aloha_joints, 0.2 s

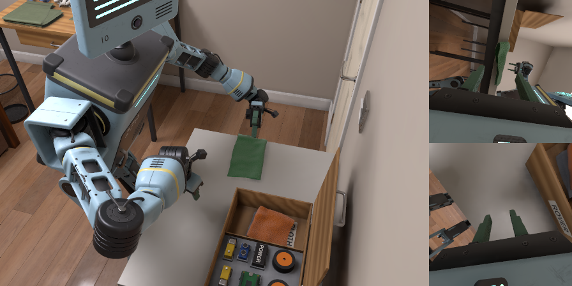R joints 117 47 -113 141 69 -62 27, 320 -130 116, 8 25 -97, 94 -34 0, 40. L joints 50 50 -56 45 163 -93 -39, 425 359 -6, 12 -99 0, -1 0 100, 68. Torso joints 438. Base. Camera 642 -878 1096, -22 69 -69, 96 29 -2
[0.874, 0.870, -0.980, 0.792, 2.846, -1.628, -0.687, 0.62, 2.051, 0.827, -1.972, 2.467, 1.211, -1.078, 0.475, 0.36, 0.438, 0.000, 0.000, 0.000]

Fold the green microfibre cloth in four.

[0.866, 0.867, -0.958, 0.797, 2.833, -1.629, -0.681, 0.62, 2.053, 0.827, -1.971, 2.468, 1.214, -1.079, 0.476, 0.36, 0.438, 0.000, 0.000, 0.000]
